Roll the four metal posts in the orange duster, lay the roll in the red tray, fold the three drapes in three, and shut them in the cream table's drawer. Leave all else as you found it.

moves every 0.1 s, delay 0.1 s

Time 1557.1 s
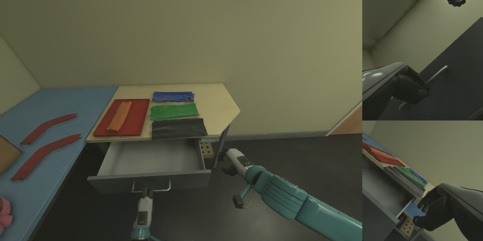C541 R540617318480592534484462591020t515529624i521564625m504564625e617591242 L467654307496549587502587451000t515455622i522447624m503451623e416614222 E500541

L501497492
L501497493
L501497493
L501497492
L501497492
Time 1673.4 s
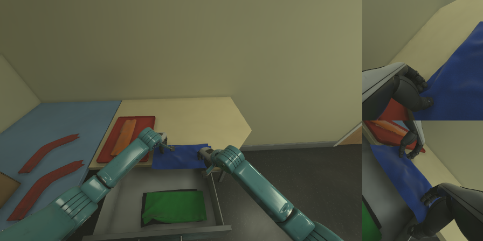C541 R527643333500600500468500595065t516507624i521587625m504587626e583609257 L476644357501600501493501400028t515477625i521434626m504435625e429601274 E500541

Rm500501500 Lt499500500
Lt499499500
Lt500500499i500498500m500497500
Lt500506499i500492500m500492500
Lt500513499i500487500m500487500
Lt500515500m500489500
Lt500512500
hold
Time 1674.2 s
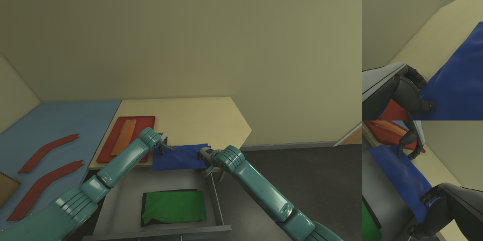C541 R527643333500600499468501595065t516507624i521587625m504587626e583609257 L476644357501600501493501400052t515489624i521422626m504422626e429601274 E500541

Lt500498500
Lt500494500
L500499500
hold
Rm499501500
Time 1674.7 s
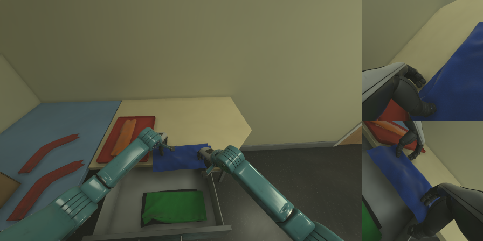C541 R527643333500600499468501595065t516507624i521587625m504587626e583609257 L476643357501600501493501400051t515487624i521421626m504421625e429601274 E500541

Rm499501499 L500499500
hold
L500499500
L500499500
Rm501499501 L499499500
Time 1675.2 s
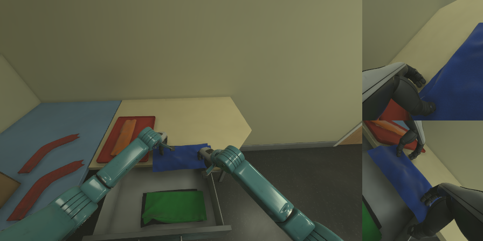C541 R527643333500600499468501595065t516507624i521587625m503588625e583609257 L476643356501600501493501400051t515486624i521421626m504421625e429601274 E500541

L499499500
L500499500
hold
L500499500
L500499500
L500499500
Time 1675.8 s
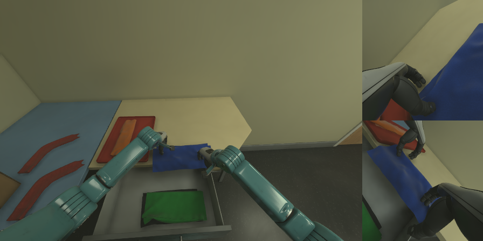C541 R527643333500600499468501595065t516507624i521587625m504587625e583609257 L476642356501600501493501400051t515486624i521421626m504421625e429601274 E500541

L500499500
L500496500
L500493500
L500489499
L500486498
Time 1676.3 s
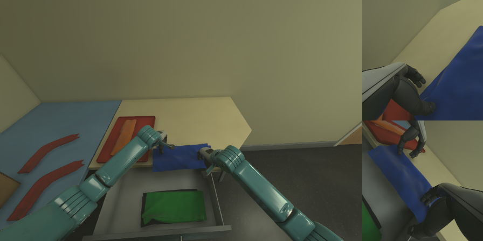C541 R527643333500600499468501595065t516507624i521587625m504587625e583609257 L476639356501600501493501400050t515486624i521421626m504421625e429600274 E500541

L500485498
L500486497
L500490493500501500500
L501495487500502500500
L501499483499502500500
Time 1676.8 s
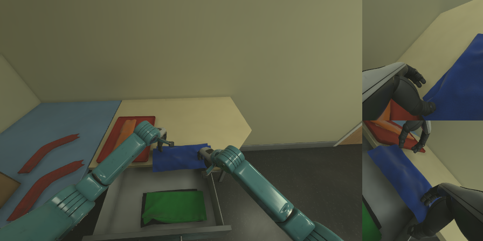C541 R527643333500600499468501595065t516507624i521587625m504587625e583609257 L476633352501600501491501400050t515486624i521421626m504421625e427600274 E500541

L500501482499502500500
Rm500500499 L501501482499502500500
L501501482500502501500
L501500484500502501500
L500500488
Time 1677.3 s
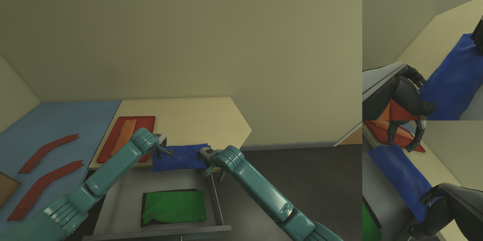C541 R527644333500600499468501595065t516507624i521587625m504587625e583609257 L476633343500600501488501401050t515486624i521421626m504421625e423603268 E500541

L500501493499501500500
Rm500500501
hold
hold
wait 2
L500500498504500499500i500499500m500499500
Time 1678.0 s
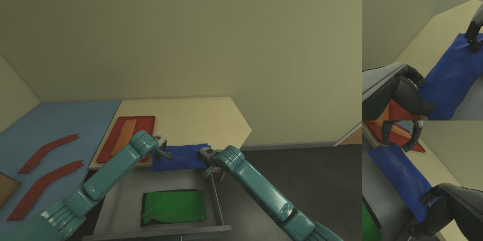C541 R527643333500600499468501595065t516507624i521587625m504587625e583609257 L476634342500600500487500401051t515486624i521421626m504421625e423604267 E500541

L499501494507500499500
L498503491510500499500
L498504489513500498500
L499505488514500498500
L498504488514500498500e487507475
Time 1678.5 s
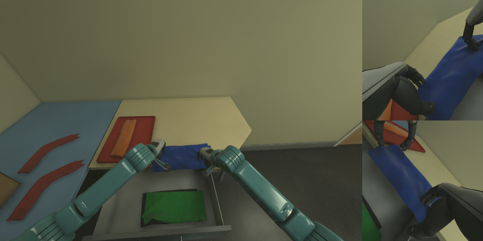C541 R527643333500600499468501595065t516507624i521587625m504587625e583609257 L476635338502598519487519403051t515486624i521420626m504420625e418608257 E500541

L498504489513500498500
L498505488513500498500
L499505488514500498500
L499505488514500498500
L498504489514500498500
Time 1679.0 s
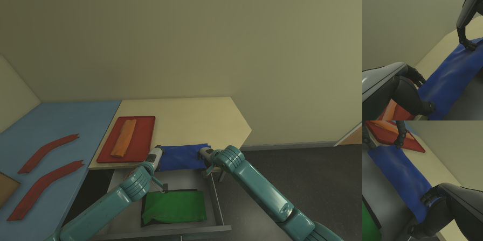C541 R527643333500600499468501595065t516507624i521587625m504587625e583609257 L475637332506589545489546412051t515486624i521420626m504420625e414611242 E500541

L498505490513500498500
L498507491513500498500
L499510493513500498500
L499513496512499498500e509504479
L500514497511499499500
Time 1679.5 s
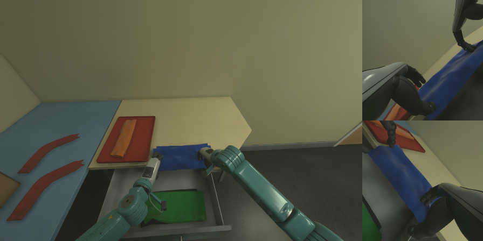C541 R527643333500600499468501595065t516507624i521587625m504587625e583609257 L474641329509577563491564423051t515486624i521420626m504420625e416614229 E500541

L500515498511500499500
L500515498511500499500
L500513500509500499500
L501509502507500499500
L501505505
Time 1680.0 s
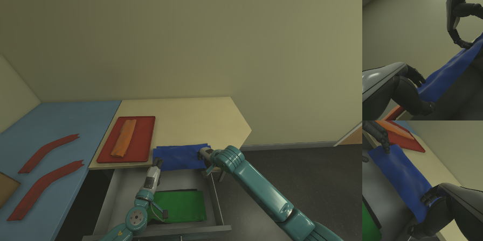C541 R527643333500600499468501595065t516507624i521587625m504587625e583609257 L475647329510565575492576435051t515486624i521420626m504420625e421615225 E500541

L501502506
L501500508
L501500508
L501500508
L501499506
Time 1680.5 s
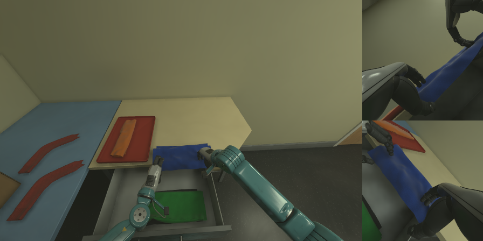C541 R527643333500600499468501595065t516507624i521587625m504587625e583609257 L475648333510564576492576436051t515486624i521420626m504420625e422616228 E500541

L500496504499500500500
L500494502498500500500
Rm500501500 L500493501497500500500
L500493500497500500500e503501494
Rm500501499 L500493501497500501500
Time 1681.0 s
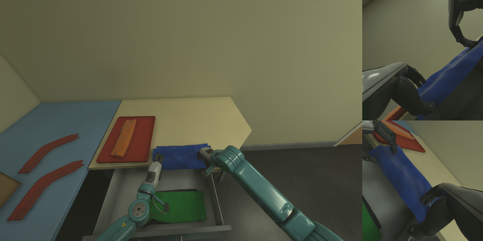C541 R527643333500600499468501595065t516507624i521587625m504587625e583609257 L475645334510567573492574433051t515486624i521420626m504420625e423616228 E500541

L500492501497500501500
L500492501497500500500
L500493500496500500500
Rm500500501 L500492501495500501500
Rm500499501 L500493500494500501500
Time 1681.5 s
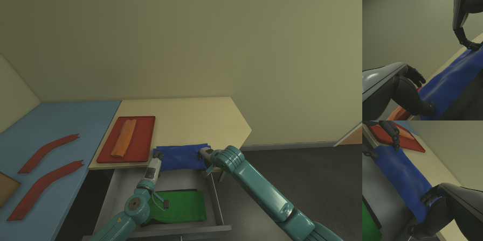C541 R527644333500600499468501595065t516507624i521587625m504588625e583609257 L475641334509572568491569428051t515486624i521420626m504420625e422616228 E500541

L500494500495500501500
L501495500496500501500
hold
hold
hold
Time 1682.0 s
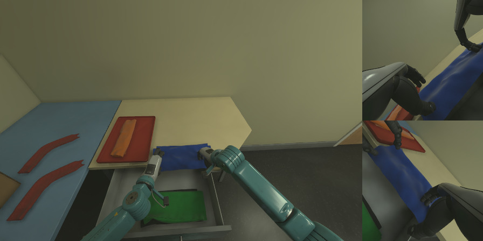C541 R527643333500600499468501595065t516507624i521587625m504587625e583609257 L475639334508576564491565424051t515486624i521420626m504420625e420615230 E500541

hold
R500501500502500501500 L500501499499501500500
R501502500504500501500 L500502498497501500500
R501502499506500502500 L500502496496500500500
R501503499508500503500 L501503495495500501500
R501504499510500503500m500501500 L501504494494500501500
R501504499510500503500 L501504494494500501500
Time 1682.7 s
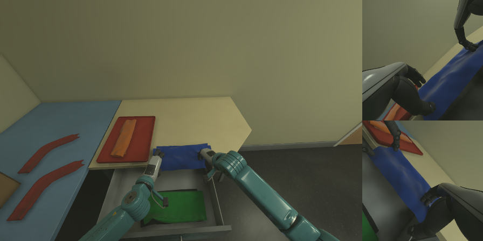C541 R527644333496599510468490594065t516507624i521587625m504586625e585610251 L476641332508580559489559420051t515486624i521420626m504420625e418614232 E500541

R501504499510500503500 L501505495495500501500
R501504499510500503500 L500505497496500500500
R501504499510500503500 L500505499497500500500
R500504499510500504500 L500505500498500500500
R500504499510500504500 L500505500498500500500
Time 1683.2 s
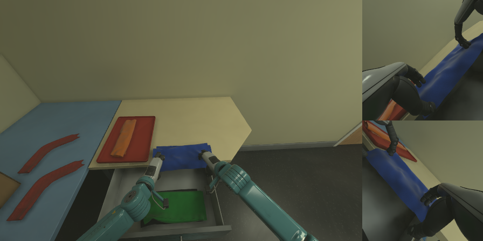C541 R528646333491596528469471591065t516507624i521587625m504587625e587612241 L476643330507585552489553416051t515486624i521420626m504420625e418614232 E500541

R500504500510500503500 L500505500498500500500
R500504500510500503500 L500506500498500501500
R500504500510500503500 L500506500
R501504500508500503500 L500505500499500500500
R500503499505500502500 L500504500
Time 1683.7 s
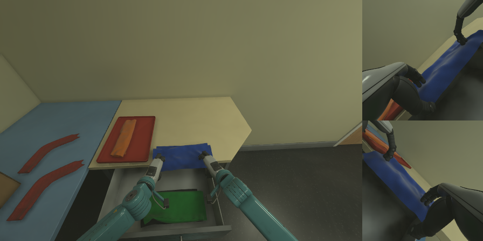C541 R527648334485588544471453584065t515507624i521587625m504587625e584614233 L476646330507586550489550414051t515486624i521420626m504420625e418614233 E500541

hold
hold
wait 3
R500501500 L500501500
L500502500
R500501500 L500502500
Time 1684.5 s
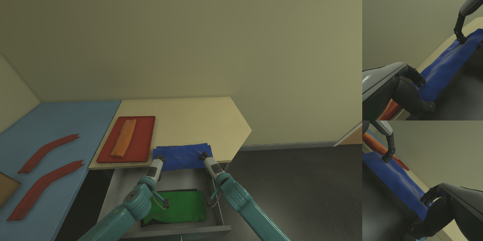C541 R527649333484587547472450582065t515507624i521587625m504587625e584614231 L476647330507587550489550414051t515486624i521420626m504420625e418614233 E500541

R500502500 L500502500
L500502500
R500502500m500499500 L500502500
Ri500500501 L500502500
R500502500500500500500 L500502501
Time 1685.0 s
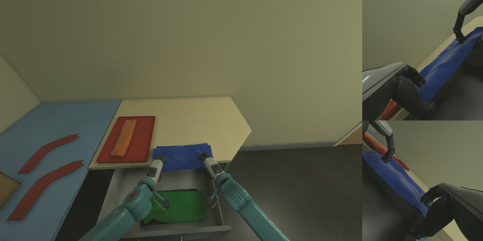C541 R527649334484587547472450582066t515507624i521587625m504588625e583614231 L476648330507586550489550414051t515486624i521420626m504419625e419614233 E500541

Ri499499501 L500502502
R500502501 L500502503
R500502502m500498500 L500502504
R500502503i500499500 L500502505t500501500
L500501505
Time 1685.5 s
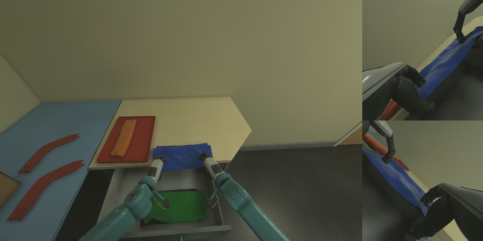C541 R527649334484586548472450582065t515507624i521587626m504587625e583615232 L476648331507586550489551414052t515486624i521420626m504419625e419615234 E500541

R500501502 L500501505
R500502502 L500502504
L500502503m501501500
Ri500499499
hold
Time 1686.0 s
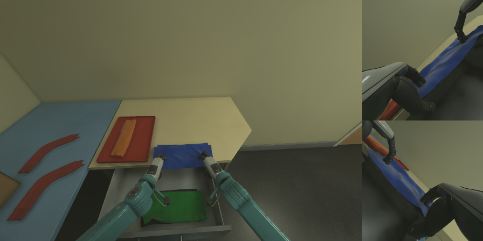C541 R527649335484586548472450582065t515507624i521587626m504587625e583615232 L476648333507586550489551414052t515487624i521420626m504419625e419615235 E500541

Li500500499m500501500
Ri500499500
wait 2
R500501502502500501500t500504500i500494500m500496500 L500502501502500500500t500496500i500504500m500504500
R500501503505500502500t500509500i500489500m500490500 L499502502505500499500t500495500i500505500m500505500
R500501504507501502500t500512500i500487500m500488500 L499502502507500499500i500504500
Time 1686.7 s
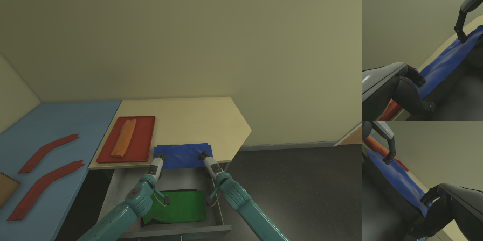C541 R527649335482584551473446580058t516510625i521583625m504583625e581615231 L476648333507584553489554416047t515484624i521422625m505422625e420615233 E500541

R500501503508501502500t500511500i500488500m500488500 L499502502508500499500t500496500i500504500m500505500
R500502503508500503500t500509500i500495500m500495500 L500502503508500499500t500496500
R500503503508500503500t500503500i500495500m500495500 L500502502508500499500i500504500m500505500
R500502504508500503500t499503500m500496500 L500501502508499499500t500497500
R500502504508500502500i500498500m500498500 L500502502508500499500t500499500i500499500m499500500
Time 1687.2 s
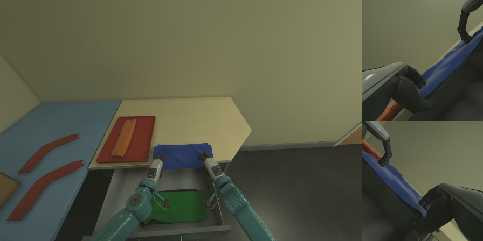C541 R527649338478573564477432570036t515521625i521572625m504573625e573617226 L476649335509574566491567426036t515479624i521428625m505427625e426616228 E500541

R500502504508501502500t500509498i500494499m500497499 L500502502508500499500t501493499i500503500m500502500
R500501503507501502500t500502500i500499500m500499500 L499501501507500499500t500500501i500499500m499500500
R499501501504500501500t501508498i500494499m500496499 L500500501t500493499i500504500m500503500
Rt500496501i500501501m500500501 Lt499502500i500500501m500501500
Lt500496499i500501500m500501500
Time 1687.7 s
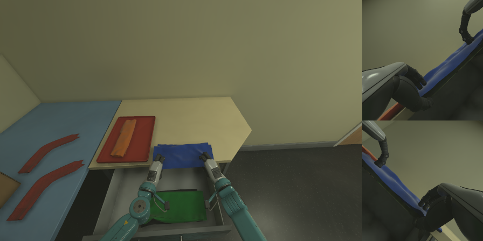C541 R526649339477567570478426564027t516528623i521569625m504570625e566618224 L476649336510569572491572432030t515474624i521429625m504429625e428617226 E500541

Lt500503500
Rt500498500
Lt500503501i500500501
R500500501t500503500i500497500m500497500 Lt500501501m500501501
R500498501497500499500t500505500i500493500m500494500 L500499501497500501500t500497500i500504500m500505500
R500497502493500498500 L500497502493500501500t500495500i500506500e499500502
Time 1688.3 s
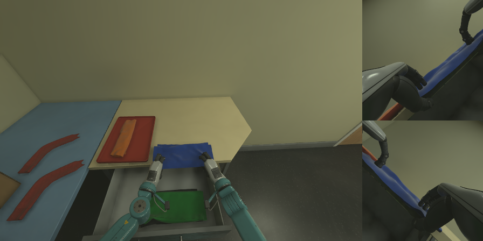C541 R526648339477569569478427565029t515525624i521569626m504569626e567618225 L476648336509570571491571431032t515477624i521429626m504429626e429617226 E500541

R500496502490500497500t500505500i500494499m500494499 L500496502490500501500t500495500i500506500m500506500
R499496502488500496500t500504499i500495499m500497499 L500496502489500502500t500496500i500505500m500505500
R499496502487500496500t501511497i499491497m500495498 L501496502488500502500t500499500m500501500
R499496502488500496500t501517495i499487496m500493498 L501496502488500502500t501491498i500508498m500504498
R500496502488500496500t501516495i499488496e523492525 L501497502488500501500t501484495i499512496m500506497
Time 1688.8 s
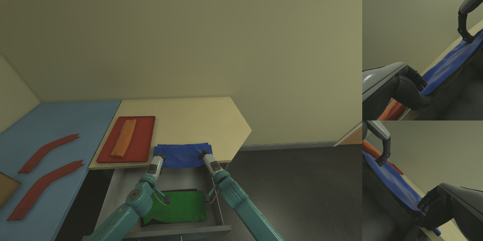C541 R526646339483584552474445579006t516539622i520559624m504562624e580615234 L476646336507584554489555417017t516469624i521438625m504435625e423616233 E500541

R500496502489499497500t501510497 L501497502489500501500t501482495i499513496m500507498
R500499501493499498500t500503499i500495499 L500498501493500501500t501488496i499508497
R500500501497500499500t500498501i500497500m500499500 Lt500497499i500503499m500501500
Rt499496501i500498500 Lt500502501i500500501m500499501
Rt499496501i500499500 Lt499504501i500499501
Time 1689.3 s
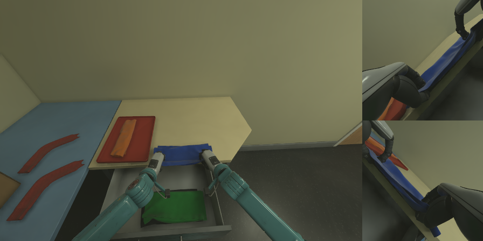C541 R526645339485588544472453584005t516539622i521557624m504560624e585613240 L476645336506588547489547413004t516461622i521443623m504440623e421615238 E500541

Rt499497501i500500501 Lt499503501
Rt500497502m500500501 Lt499502501
Ri500501501m500501501 Lt499502501
Rm500500501 Lt500502501i501499501m500500501
Ri501500500m500499500 Lt500502501
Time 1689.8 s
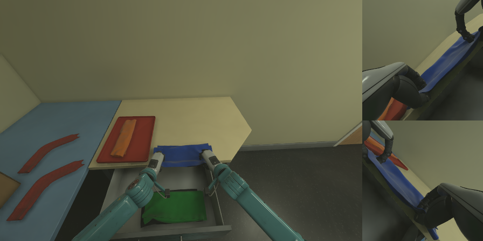C541 R526645340485588544472453584010t516534624i521558625m504560625e585613240 L476645336506588547489547413009t515465623i521442624m504439624e421615238 E500541

Lt500502501
Ri500499500
R500501500t499500500
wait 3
R500499501497500499500t500502500i500499500m500499500 L500499502497500501500t500498500i500501500m500501500
R500497502494500498500t501507498i500495498m500497499 L500497503493500501500t501492498i499505499m500503499
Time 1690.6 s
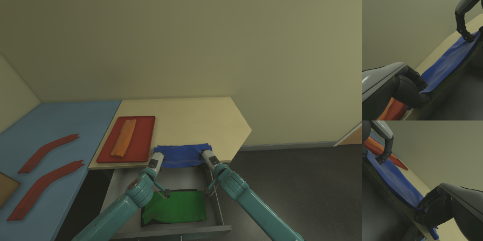C541 R526645340485589543472454584009t515534624i521558625m504560625e585613241 L476645337506589546489546412011t515467624i521442625m504439625e421614239 E500541

R500495503492500497500t502514495i500491496m500494498 L500495503491500501500t501486495i499509497m500505498
R499495503492500497500t502518493i499488495m500493497 L500494503491500501500t501491497i499506498m500504499
R499495502492500497500 L500495503492500501500t500496499i500503499m500502500
R500496502493500498500 L500496502493500501500
R500497501496499499500 L500497501495500501500
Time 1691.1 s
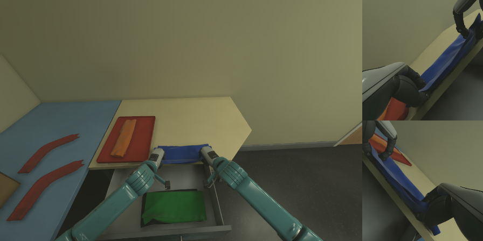C541 R526643340490595530470468590000t515540622i520555624m504556624e587610249 L476643337504595531488531406002t516461623i521445624m504443624e420613246 E500541

Lt500496499
Li500504499m500501500
hold
Lt500495499
Lm500502500
Lm500502499
Li499505498
Lt500494498m500502499
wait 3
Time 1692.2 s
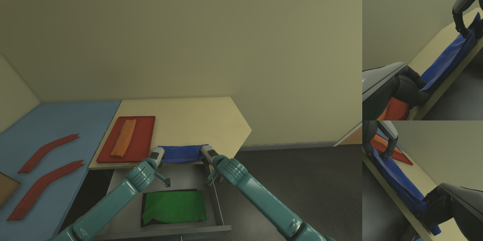C541 R526642340490595530469469590000t515541622i520556624m504556624e587610250 L476643337504595530488530405001t516461623i520445625m504444625e420612247 E500541

hold
R500499500t502516493i500487495m501495498 L500499500t500493498i500506498m501502499
R500497500t502519492i500485494m501494498 L500497500t500492497i500507498m501503499
R500494500499501500500 L500494499
R500492499t502520492 L500492499m500503499
R500491499t502520491i498485493m500494497 L500491499t500491497
R500491499i498484493m500493497 L500490499
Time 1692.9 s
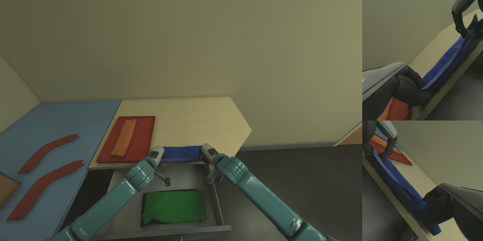C541 R526639340490595529470470590000t516541623i522555625m505555624e587610250 L476640337504595530488530405001t516461623i521446625m504444625e420612248 E500541

R500490499499500499500t502521491 L500490498
R500490498 L499490498499501500500
R500491499 L500490499e496497505
R500491499 L500491499e497497505
R500493500499500500500 L500493499
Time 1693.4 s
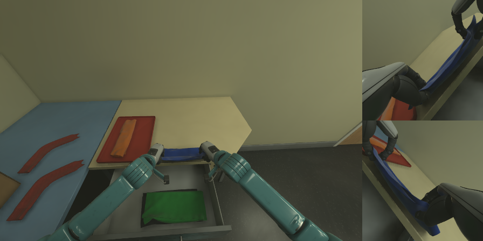C541 R526634339491596528470471591000t516541623i522555625m504555624e588609252 L476634336504595529487530405001t516461623i521446625m504444625e419611249 E500541

R500496500 L500496499
R500498500
hold
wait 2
R500499499 L500498500
R500497499 L500496499
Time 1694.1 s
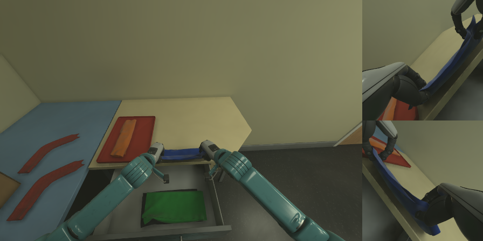C541 R526633339491596527470471591000t516541623i522555625m504555625e588609252 L476633336504596529487529405001t516461623i521446625m504444625e419611250 E500541

R500494498 L500494498
R500491497 L500492496499499500500
R500489495 L500489495
R500487494499500500500 L500487495499500500500
R499487493 L499487494
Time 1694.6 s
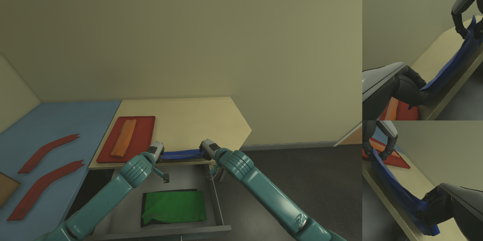C541 R526629337491596527470471591000t516541623i522555625m504555625e589608253 L476629334504596528488529405001t516461623i521446625m504444625e419611250 E500541

R498488493 L498487492
R498489491 L498488491
R498489490 L497489491499500500500
R497490490 L497491490
R497492490 L497492489
